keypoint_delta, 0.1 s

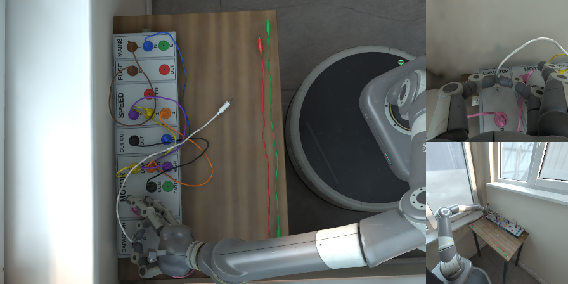R -197 1291 -81, -80 59 13, 13 -4 99, 4, tips 0 -15 159, 30 93 177, 0 12 161, -30 94 177. Base. Camera 1373, -1 99 12, 100 1 0

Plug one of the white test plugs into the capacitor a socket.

R500504501499498504498499495t500511493i500500500m500484490r500500500
